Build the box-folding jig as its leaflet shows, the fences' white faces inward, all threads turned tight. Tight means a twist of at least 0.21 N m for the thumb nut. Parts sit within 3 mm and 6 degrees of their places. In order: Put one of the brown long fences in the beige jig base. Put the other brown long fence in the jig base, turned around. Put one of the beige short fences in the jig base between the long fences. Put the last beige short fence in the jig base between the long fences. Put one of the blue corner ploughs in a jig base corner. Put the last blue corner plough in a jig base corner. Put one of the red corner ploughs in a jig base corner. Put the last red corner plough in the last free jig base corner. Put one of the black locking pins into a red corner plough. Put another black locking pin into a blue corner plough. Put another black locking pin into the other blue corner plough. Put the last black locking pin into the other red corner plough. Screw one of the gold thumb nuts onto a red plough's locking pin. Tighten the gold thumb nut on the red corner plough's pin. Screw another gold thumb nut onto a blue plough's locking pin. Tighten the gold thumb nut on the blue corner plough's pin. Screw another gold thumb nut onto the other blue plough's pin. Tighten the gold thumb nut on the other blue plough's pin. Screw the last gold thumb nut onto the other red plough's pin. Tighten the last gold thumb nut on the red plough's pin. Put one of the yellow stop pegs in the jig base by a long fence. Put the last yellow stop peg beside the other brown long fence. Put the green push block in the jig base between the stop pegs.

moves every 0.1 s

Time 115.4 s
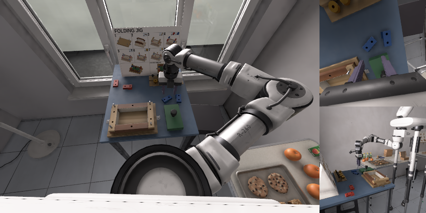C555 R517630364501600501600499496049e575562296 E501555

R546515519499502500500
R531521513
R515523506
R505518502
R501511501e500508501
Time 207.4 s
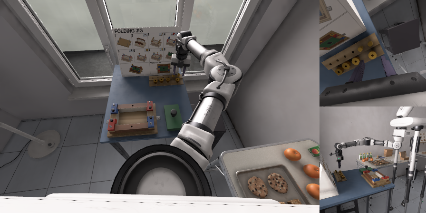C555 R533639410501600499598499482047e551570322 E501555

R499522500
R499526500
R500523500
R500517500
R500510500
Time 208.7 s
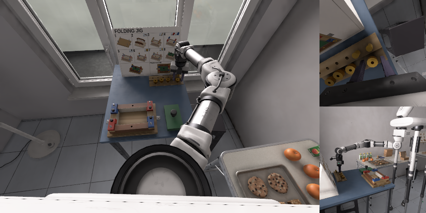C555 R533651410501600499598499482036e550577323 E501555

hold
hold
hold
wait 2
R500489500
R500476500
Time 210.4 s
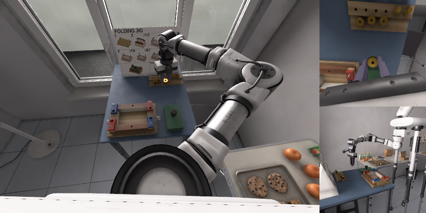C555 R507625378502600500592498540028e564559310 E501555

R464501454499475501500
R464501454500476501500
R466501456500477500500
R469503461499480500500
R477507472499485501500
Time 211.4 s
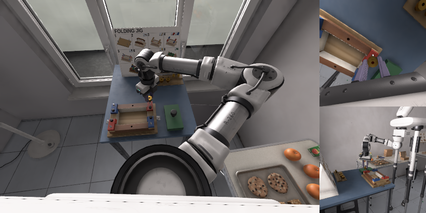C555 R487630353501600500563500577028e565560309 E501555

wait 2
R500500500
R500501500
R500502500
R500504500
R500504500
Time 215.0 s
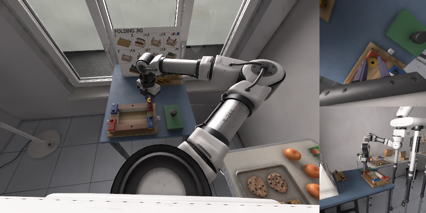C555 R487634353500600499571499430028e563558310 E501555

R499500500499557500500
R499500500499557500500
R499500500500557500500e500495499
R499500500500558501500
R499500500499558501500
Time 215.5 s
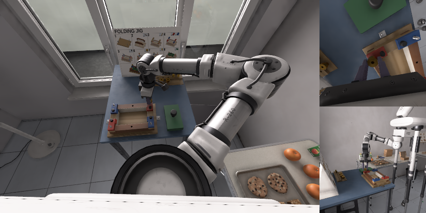C555 R487635353499600500471500404028e563554309 E501555

R499501500499557500500
R499501500499557500500
R500500500499557501500
R500500499499557501500
R500501499499557501500e496494500
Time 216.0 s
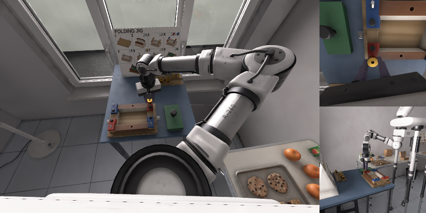C555 R487635353500600502402500480027e561548309 E501555

R499500499499557501500e501506501
R499500499499557501500
R499501499499557501500
R499501499499558501500e498499501
R499500499499558501500e504511501
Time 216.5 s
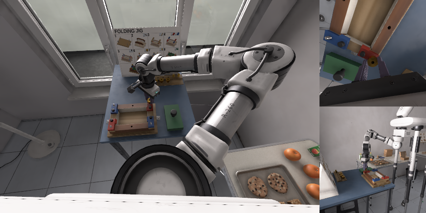C555 R487635353502600502436500577027e560547309 E501555

R499500499499557502500
R499500499499557502500
R499501500499553501500
R499500500499533501500
R499500500499512501500
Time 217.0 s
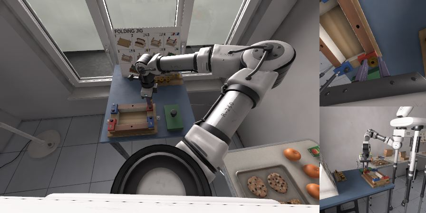C555 R487635353501600501514499599027e559546309 E501555

hold
hold
R499500500500496500510
R499500500500489500500e503506500
R499500500500470500500
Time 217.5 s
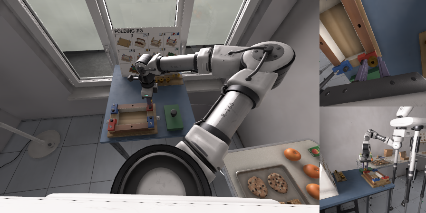C555 R487635353502600501503499600028e560546309 E501555

R499500500500451500500
R500500500500443500500
R500500501500442500500
R500500500501442500500
R500500500501442500500
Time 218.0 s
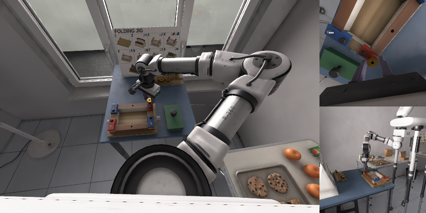C555 R487635353500600501414500550037e562552309 E501555

R500500500501443500500
R500500501501443500500
R500500500501442500500
R500500500500442500500
R500500500500442499500
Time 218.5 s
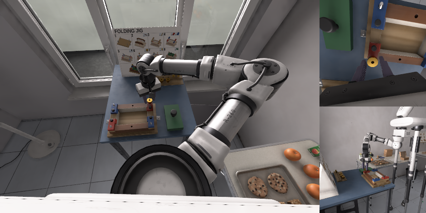C555 R487635353499600500415499447037e564556309 E501555

R500500500501442500500
R500500500501443500500
R500500500501443500500
R500500500501442500500
R500500500501442500500
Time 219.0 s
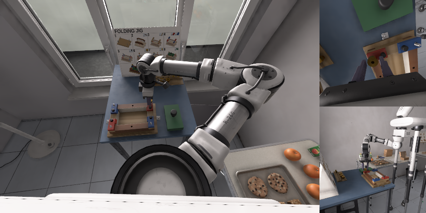C555 R487635353499600500508500400037e565560309 E501555

R500500500501443499500
R500500500500443499500
R500500500500442500500
R500500500501442500500
R501500500501442500500
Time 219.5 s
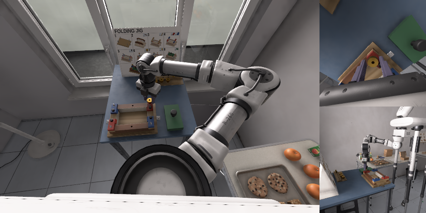C555 R487635353500600499592500461037e565563310 E501555

R500500500500442499500
R500500500501443499500
R500500500501443500500
R501500500500442500500e501507500
R500500500500446500500
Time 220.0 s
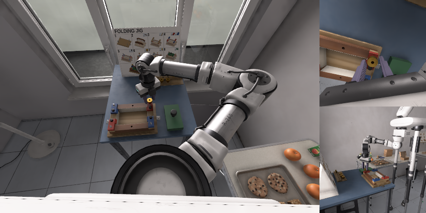C555 R487635353501600499577500563037e565565310 E501555

R500500500501467500500
R500500500501488500500
hold
hold
R500500500499507500477
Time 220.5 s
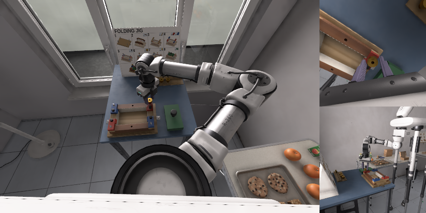C555 R487635353501600500564500577037e565566310 E501555

R500500500499517500500
R500500500500534500500
R500500500500549500500
R500500500499555500500
R500500500499557500500
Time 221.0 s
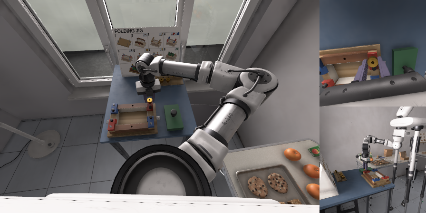C555 R487635353501600499600499508029e565564310 E501555

R500500500499557500500e500499500
R500500500499557501500
R500500500499557501500
R499500500500557500500
R499500500500557500500
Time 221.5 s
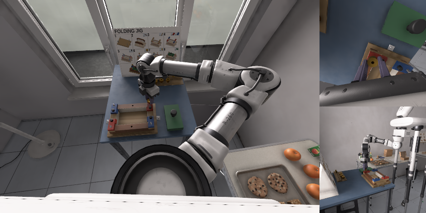C555 R487635353500600499555499416029e565563309 E501555

R499500500499557501500
R499500500499558501500
R499500500499558500500
R499500500499557500500e499496500
R499500500499557501500
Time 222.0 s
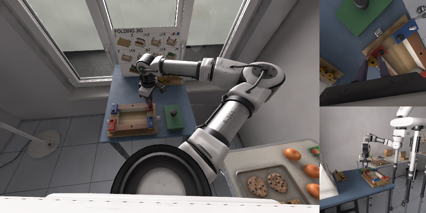C555 R487635353499600500451500413029e564559309 E501555

R499500500499557501500
R499501500499557501500
R499501500499557501500
R499501500499557501500
R499501500499557501500e497495501
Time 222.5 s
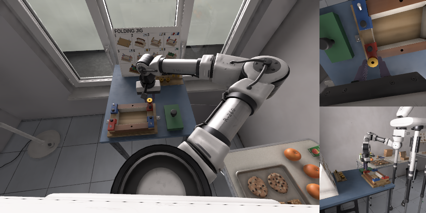C555 R487635353500600501400500502029e563555309 E501555

R499501500499557501500
R500501500499557501500
R500501500500557500500
R500501500500558500500
R500501500499558501500e496494501
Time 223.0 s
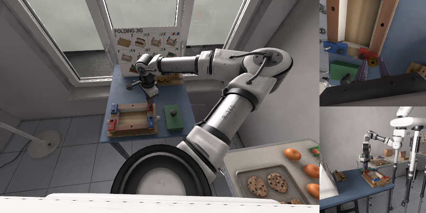C555 R487635353501600501455499589029e561550309 E501555

R500501500499557501500
R500501500499553500500
R500501500499533500500
R500501500499512500500
hold
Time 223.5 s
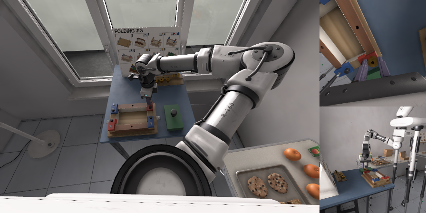C555 R487635353501600500515499599029e560547309 E501555

hold
R500501500500496500510
R500501500500488500508
R500501500500470500500
R500501500500452500500
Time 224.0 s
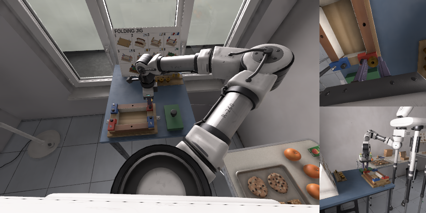C555 R487635353501600500484500599036e560548309 E501555

R500500500501443500500
R500500501501441500500
R500500500501442500500e505513500
R500500500501442500500
R500500500501442499500
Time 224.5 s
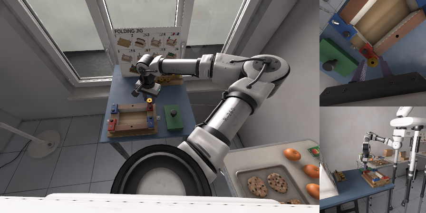C555 R487635353500600501405499531037e563554309 E501555

R500500500501443499500
R499500500501443500500
R500500500500442500500
R500500500500442500500
R500500500501442500500
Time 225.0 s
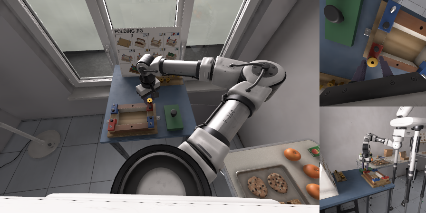C555 R487635353499600500429499430037e564558309 E501555

R500500500501442500500
R500500500501443500500
R500500500501443500500
R500500500501442500500
R500500500501442499500
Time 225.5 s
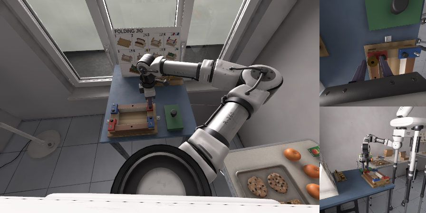C555 R487635353499600500530500404037e565561309 E501555

R501500500500442499500e501508501
R500500500500442500500
R500500500500443500500
R500499500501443500500
R500500500501442500500
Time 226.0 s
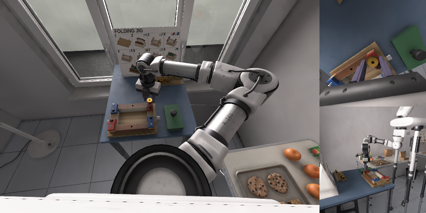C555 R487635353500600499598500482037e565564310 E501555

R500500500501442499500
R500500500501442499500
R500500500501442500500
R501500500500447500500
R501500500500467500500
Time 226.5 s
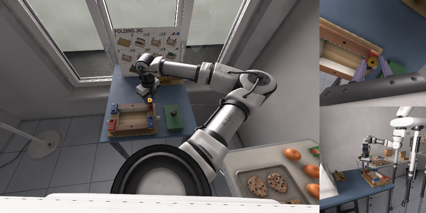C555 R487635353501600499567500574037e565566310 E501555

R500500500500488500500
hold
hold
R500501500500507500477
R500501500500517500500
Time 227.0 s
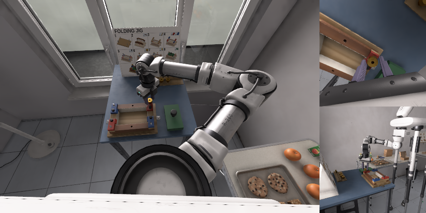C555 R487635353501600499569500572035e565566310 E501555

R500500500500533500500
R500500500499549500500
R500500500499556500500
R500500500499557500500e500499500
R500500500499557500500
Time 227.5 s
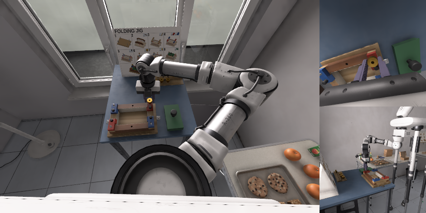C555 R487635353500600499599499487029e565565310 E501555

R500500500499557500500
R500500500500557500500
R500500500500558500500
R500500500499558501500
R500500500499557501500
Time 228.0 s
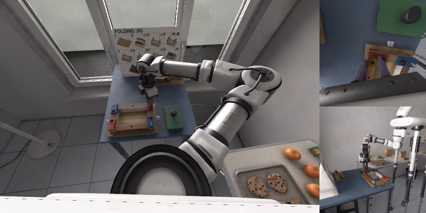C555 R487635353499600499535500406029e565562309 E501555

R500500500499557500500e499497500
R500500500499557500500
R500500500499557500500
R500500500499557500500
R500500500499557501500
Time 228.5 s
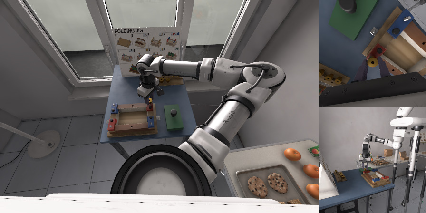C555 R487635353499600501434500425029e564559309 E501555

R500500500499558501500
R500500500499558501500
R500500500499557501500e497496501
R500500500499557501500
R500500500499557501500
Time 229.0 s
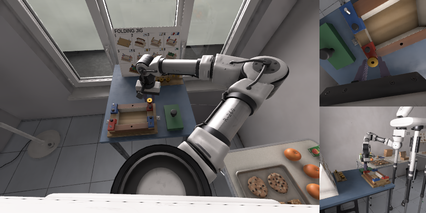C555 R487635353500600502403500523029e563555309 E501555

R500500500499557501500
R499500500499557501500
R499500500499557501500
R500500500499557500500
R500500500499558500500e497494501
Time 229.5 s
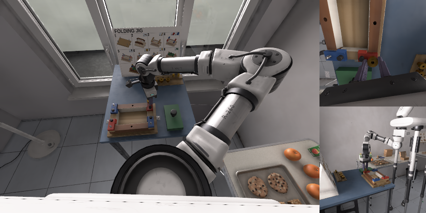C555 R487635353501600501475500597029e561550309 E501555

R500500500499554500500
R499500500499533500500
R499500500500512500500
hold
hold
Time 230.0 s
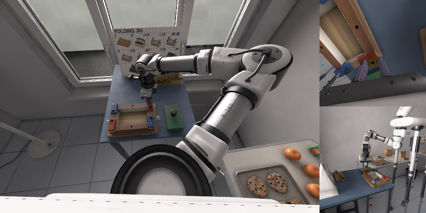C555 R487635353502600500516499599029e560548310 E501555

R499500500500495501510
R499500500500488500508
R499500500500470500500
R499500500500452500500
R501500500501443500500
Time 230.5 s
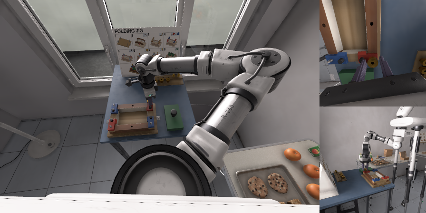C555 R487635353501600501463500593037e561550310 E501555

R501500500501442500500
R500500500501442500500
R500500500501442500500
R500500500501442500500
R500500500500443500500
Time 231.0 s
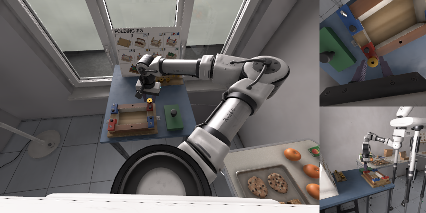C555 R487635353499600501400499509037e563555309 E501555

R499500500500443500500
R500500500501442500500
R500500500501442500500
R500500500501442500500
R500500500501442500500
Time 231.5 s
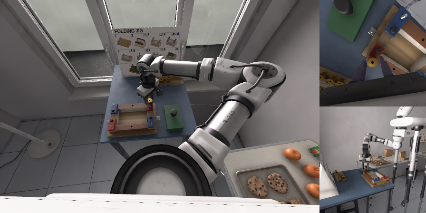C555 R487635353498600500446499416037e564559309 E501555

R500500500501442500500
R500500500501442500500
R500500500501443500500
R500500500501443499500
R500500500501442499500
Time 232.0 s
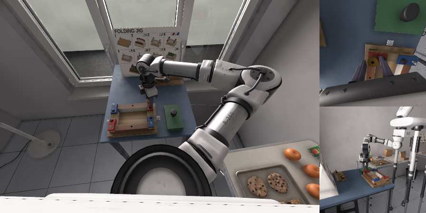C555 R487635353499600499550500413037e565562309 E501555

R500500500500442500500
R500500500500442500500
R501500500501442500500
R500500500501442500500
R500500500501442500500
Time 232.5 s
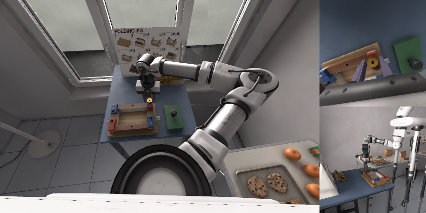C555 R487635353500600499600500505037e565564310 E501555

R500500501501442499500e499507502
R500500500501443499500
R500500500500447500500
R501500500500466500500
hold
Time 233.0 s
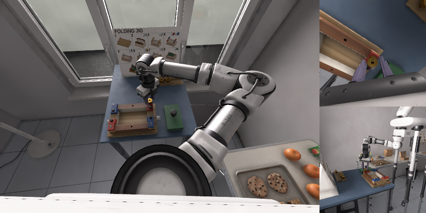C555 R487635353501600499563500578037e565567310 E501555

hold
R500500500500500500500
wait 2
R500500500500507500477
R500500500500517500500
R499500500500533500500
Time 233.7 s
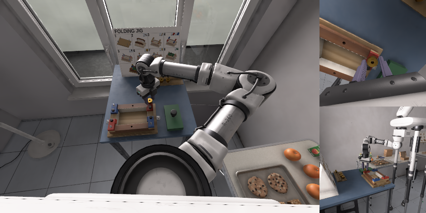C555 R487635353501600499576500565030e565566310 E501555

R499500500499549500500
R500500500499556500500
R500500500500557500500
R500500500500557500500
R500500500499557501500
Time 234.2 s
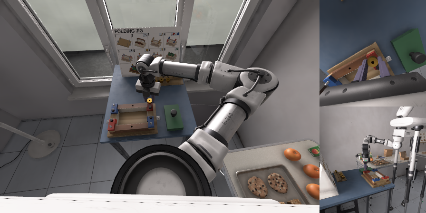C555 R487635353500600499594499467029e565564310 E501555

R500500500499557501500e502500498
R500500500499558500500
R500500500499558500500
R500500500499557500500
R500500500499557500500
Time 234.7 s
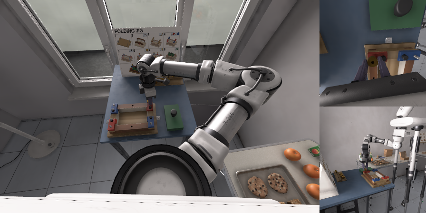C555 R487635353499600500515500401029e565562309 E501555

R500500500499558500500
R500500500499558500500
R500500500499557501500e500497499
R500500500499557501500
R500500500499557501500
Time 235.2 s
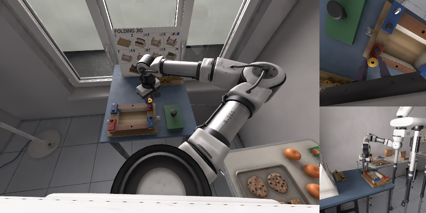C555 R487635353499600501420500441029e565559309 E501555

R500500500499557500500
R500501500499557501500
R500501500499558501500
R500501500499558501500
R500501500499557501500e497496501
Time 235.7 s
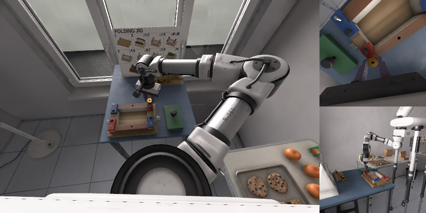C555 R487635353500600502410500543029e563554309 E501555

R500501500499557501500
R500501500499557500500
R500501500499557500500
R500501500499558500500
R500501500499554500500
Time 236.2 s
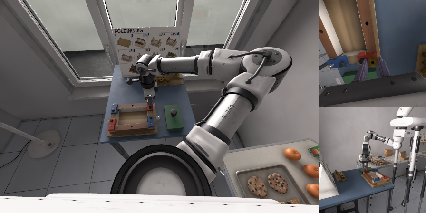C555 R487635353501600501495499600029e561550309 E501555

R499501500499533500500e499498501
R499501500499512500500
hold
hold
R500500500500495501510
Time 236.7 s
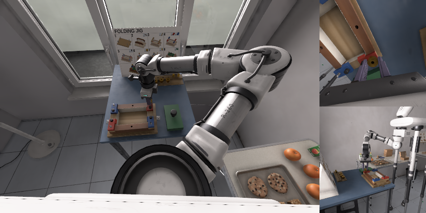C555 R487635353502600500515499599029e560549310 E501555

R500500500500488501508
R499500500500470500500
R499500500500452500500
R500500500501444500500
R500500500501442500500
